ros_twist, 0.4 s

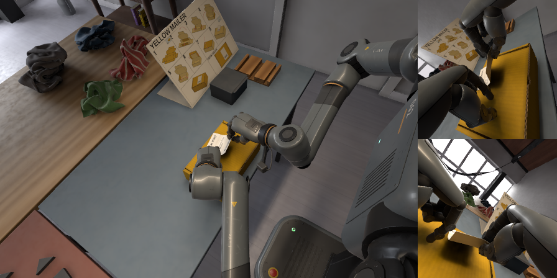R 468 -63 133, 47 -7 -88, 87 -13 47, 0, tips 17 35 123, 23 46 123, 6 47 125, -14 43 56. L 467 42 90, 8 -10 -99, -59 80 -13, 6, tips 17 -30 123, 25 -62 125, 6 -44 75, -13 -40 67. Base. Camera 230 311 794, 37 -41 -83, -83 -55 -10

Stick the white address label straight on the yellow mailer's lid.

right_twist: {linear: {x: -0.011, y: 0.002, z: -0.002}, angular: {x: 0.01, y: -0.05, z: 0.02}}
right_gripper: {position: 0.000}
right_thumb: {thumb_x: 0.000, thumb_y: 0.000, thumb_z: 0.000}
right_index: {index_x: 0.000, index_y: 0.000, index_z: 0.000}
right_middle: {middle_x: 0.000, middle_y: 0.000, middle_z: 0.000}
right_ring: {ring_x: 0.000, ring_y: 0.000, ring_z: 0.000}
left_twist: {linear: {x: 0.000, y: 0.000, z: 0.000}, angular: {x: 0.00, y: 0.00, z: 0.00}}
left_gripper: {position: 0.007}
left_thumb: {thumb_x: 0.000, thumb_y: 0.000, thumb_z: 0.000}
left_index: {index_x: 0.000, index_y: 0.000, index_z: 0.000}
left_middle: {middle_x: 0.000, middle_y: 0.000, middle_z: 0.000}
left_ring: {ring_x: 0.000, ring_y: 0.000, ring_z: 0.000}
cmd_vel: {linear: {x: 0.000, y: 0.000}, angular: {z: 0.000}}
